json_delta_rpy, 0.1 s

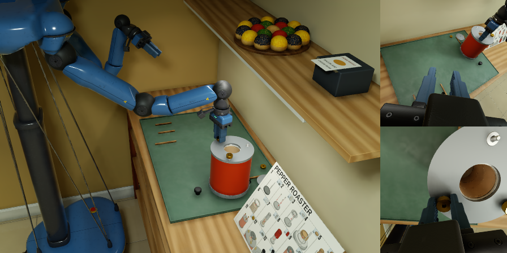R 660 -425 235, 1 0 -100, 25 -97 0, 25. L 502 53 433, 61 -58 -55, -62 -78 13, 28. Base. Camera 157 -1654 1156, 24 80 -55, 96 -28 1

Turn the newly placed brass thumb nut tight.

{"right": {"position": {"x": -0.3, "y": 0.2, "z": 0.0}, "rotation": {"roll": 0.0, "pitch": 0.1, "yaw": -12.0}, "grip": 0.15}}
